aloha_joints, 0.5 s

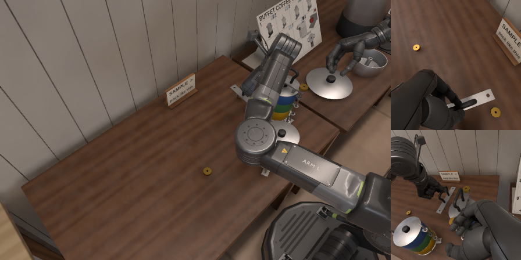R joints 69 74 -41 135 96 -61 78, 360 -140 270, -17 74 -65, 98 7 -17, 20, tips 15 29 124, 21 65 125, 4 64 125, -12 65 121, -27 68 110. L joints 92 15 -78 85 66 -105 162, 560 27 166, 31 -43 -85, -6 -90 44, 0, tips 15 -36 124, 16 -55 126, 7 -45 65, -10 -42 58, -22 -41 52. Torso joints 247. Base. Camera 181 647 883, 43 -40 -81, -70 -72 -1
[1.610, 0.261, -1.357, 1.486, 1.157, -1.840, 2.821, 0.00, 0.015, -0.036, 0.124, 0.016, -0.055, 0.126, 0.007, -0.045, 0.065, -0.010, -0.042, 0.058, -0.022, -0.041, 0.052, 1.199, 1.289, -0.723, 2.364, 1.676, -1.056, 1.364, 0.21, 0.015, 0.029, 0.124, 0.021, 0.065, 0.125, 0.004, 0.064, 0.125, -0.012, 0.065, 0.121, -0.027, 0.068, 0.110, 0.247, 0.000, 0.000, 0.000]

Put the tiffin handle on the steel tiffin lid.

[1.831, 0.381, -1.403, 1.638, 1.394, -1.809, 2.669, 0.00, 0.015, -0.042, 0.123, 0.017, -0.047, 0.124, 0.007, -0.045, 0.065, -0.010, -0.041, 0.058, -0.021, -0.041, 0.052, 1.201, 1.289, -0.722, 2.366, 1.677, -1.058, 1.366, 0.22, 0.015, 0.029, 0.125, 0.021, 0.065, 0.125, 0.004, 0.064, 0.125, -0.012, 0.065, 0.121, -0.027, 0.068, 0.110, 0.246, 0.000, 0.000, 0.000]
